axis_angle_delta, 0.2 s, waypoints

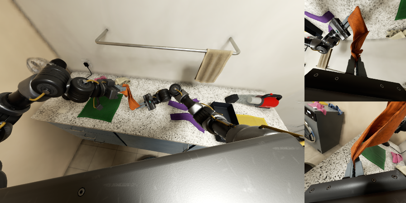R 515 24 423, 0 90 -43, 81 25 53, 4. L 519 81 627, 52 -59 -62, 76 65 0, 6. Base. Head -10 55. Camera 121 -12 1039, 56 -10 -82, -17 -98 0

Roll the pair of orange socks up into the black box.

right position: -0.5 -0.2 0.8; rotation: 0.45 -0.82 0.36 6.9; gripper: 0.1
left position: 2.9 -1.3 0.3; rotation: 0.13 0.09 -0.99 4.6; gripper: 0.3
base: 0.0 0.0 0.0
